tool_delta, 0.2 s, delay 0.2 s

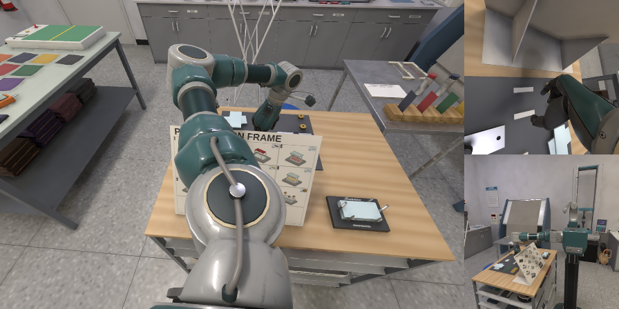R 133 527 542, 10 96 28, -65 27 -71, 33, tips 15 14 124, 15 80 125, 6 44 74, -10 40 66, -21 39 60. Base. Head -86 50. Camera 636, 0 77 64, 100 0 0

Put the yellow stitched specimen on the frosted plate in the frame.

R451551502486502469501t500499500i500500500m499500500r500501499l500499500 B500500500 E501500
